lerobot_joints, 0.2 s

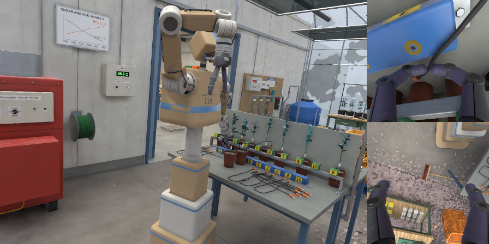R joints -4 146 32 109 -83 59 42, 274 -364 582, 0 0 -100, 0 100 0, 126, tips 0 -74 146, 0 74 147. L joints -41 72 -57 55 20 9 52, -40 723 34, 15 22 -96, -82 57 0, 3, tips 0 11 130, 0 -9 132. Torso joints 679. Base. Camera 648 -1255 625, -49 85 -18, 85 52 9
{"right_j1.pos": -4.5, "right_j2.pos": 146.4, "right_j3.pos": 32.0, "right_j4.pos": 109.0, "right_j5.pos": -83.4, "right_j6.pos": 59.3, "right_j7.pos": 42.5, "right_grip.pos": 100, "right_thumb_x.pos": 0.0, "right_thumb_y.pos": -74.4, "right_thumb_z.pos": 146.1, "right_index_x.pos": 0.0, "right_index_y.pos": 73.6, "right_index_z.pos": 146.7, "left_j1.pos": -41.3, "left_j2.pos": 72.2, "left_j3.pos": -56.9, "left_j4.pos": 55.2, "left_j5.pos": 20.2, "left_j6.pos": 8.7, "left_j7.pos": 52.1, "left_grip.pos": 3, "left_thumb_x.pos": 0.0, "left_thumb_y.pos": 11.1, "left_thumb_z.pos": 130.3, "left_index_x.pos": 0.0, "left_index_y.pos": -8.8, "left_index_z.pos": 131.7, "t1.pos": 678.5, "forward.pos": 0.0, "left.pos": 0.0, "turn_left.pos": 0.0}

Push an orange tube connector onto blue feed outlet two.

{"right_j1.pos": -4.5, "right_j2.pos": 146.4, "right_j3.pos": 32.0, "right_j4.pos": 109.0, "right_j5.pos": -83.4, "right_j6.pos": 59.3, "right_j7.pos": 42.5, "right_grip.pos": 100, "right_thumb_x.pos": 0.0, "right_thumb_y.pos": -74.4, "right_thumb_z.pos": 146.1, "right_index_x.pos": 0.0, "right_index_y.pos": 73.6, "right_index_z.pos": 146.8, "left_j1.pos": -41.3, "left_j2.pos": 72.2, "left_j3.pos": -56.9, "left_j4.pos": 55.3, "left_j5.pos": 20.2, "left_j6.pos": 8.7, "left_j7.pos": 52.1, "left_grip.pos": 0, "left_thumb_x.pos": 0.0, "left_thumb_y.pos": 7.9, "left_thumb_z.pos": 130.2, "left_index_x.pos": 0.0, "left_index_y.pos": -3.7, "left_index_z.pos": 130.5, "t1.pos": 678.5, "forward.pos": 0.1, "left.pos": 0.0, "turn_left.pos": 0.0}
